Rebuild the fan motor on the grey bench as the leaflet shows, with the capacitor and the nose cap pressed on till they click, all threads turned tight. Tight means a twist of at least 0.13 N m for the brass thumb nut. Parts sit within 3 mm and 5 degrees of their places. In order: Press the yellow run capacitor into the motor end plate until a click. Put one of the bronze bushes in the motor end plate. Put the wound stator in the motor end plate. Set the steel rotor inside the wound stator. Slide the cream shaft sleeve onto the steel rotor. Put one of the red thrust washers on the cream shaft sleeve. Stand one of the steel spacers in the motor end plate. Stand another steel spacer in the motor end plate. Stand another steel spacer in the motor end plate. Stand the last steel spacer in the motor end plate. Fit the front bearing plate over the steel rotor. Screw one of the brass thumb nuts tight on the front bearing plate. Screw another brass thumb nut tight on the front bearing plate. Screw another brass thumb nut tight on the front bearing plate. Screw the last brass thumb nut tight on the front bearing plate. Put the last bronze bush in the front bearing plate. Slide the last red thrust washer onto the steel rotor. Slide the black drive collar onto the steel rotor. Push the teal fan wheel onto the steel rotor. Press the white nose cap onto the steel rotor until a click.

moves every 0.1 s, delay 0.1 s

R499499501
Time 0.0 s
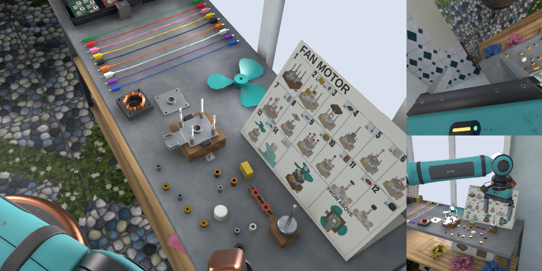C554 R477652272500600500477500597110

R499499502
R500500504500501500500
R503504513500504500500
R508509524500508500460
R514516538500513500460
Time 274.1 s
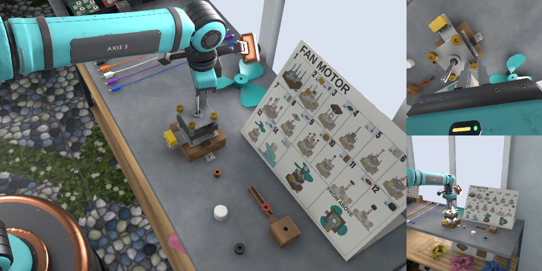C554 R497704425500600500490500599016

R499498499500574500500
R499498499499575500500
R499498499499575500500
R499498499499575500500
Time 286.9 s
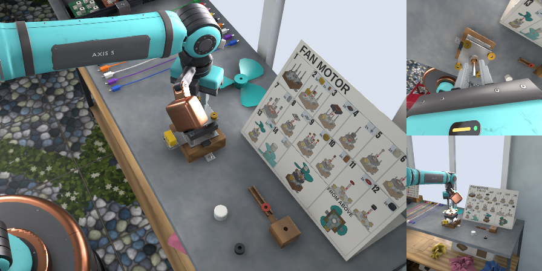C554 R494696414500600500593500463023

R505446492500496500500
R509459486500493500500
R518484477500489500500
R525508468500485500511
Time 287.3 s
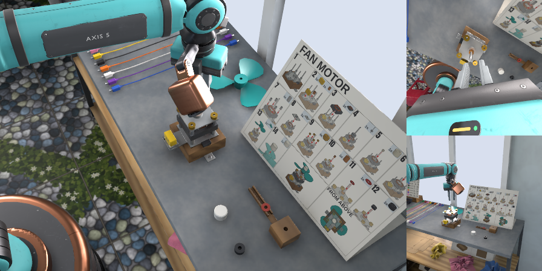C554 R496680411500600500595500468023

R531528461500481500500
R534539457500479500500
R535544455500478499500
R536547454500478499500
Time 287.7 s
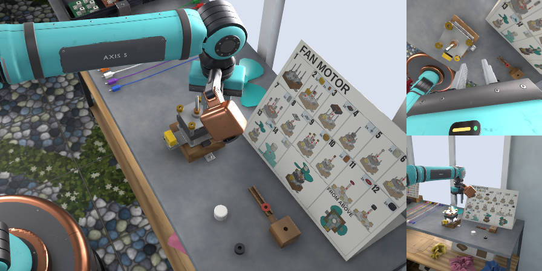C554 R506688399499600500599501488034

R536546453500478499500
R536547453499478499500
R536547454499477499500
R535547454499477499500
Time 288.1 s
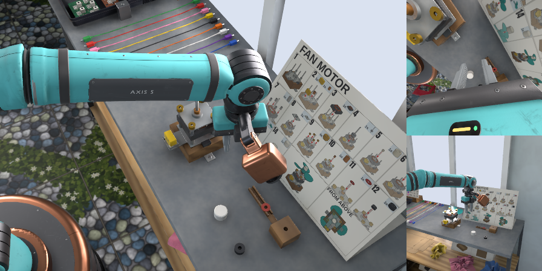C554 R518703385499600501599500513034

R535546455500478499500
R534545456500479499500
R530539461500481499500
R525532468499484499500
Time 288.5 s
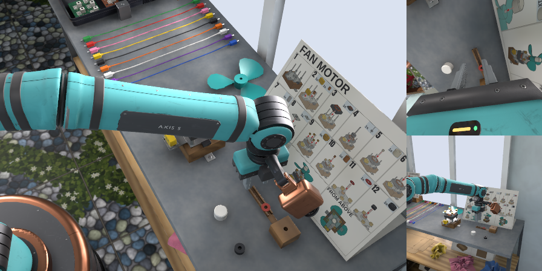C554 R529719370500600501593500538034

R517521478499489499500
R509512488
R504505495
hold
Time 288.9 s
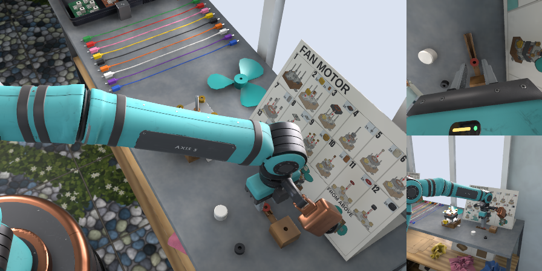C554 R535726363500600500587500549034

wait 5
R499498501
hold
hold
R499500501
R499502501
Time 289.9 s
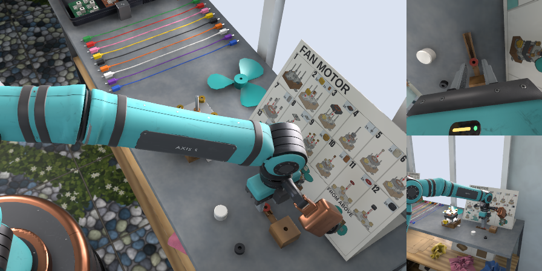C554 R535726363500600500587500549034

R498507501
R498511500
R498512500
R499509500
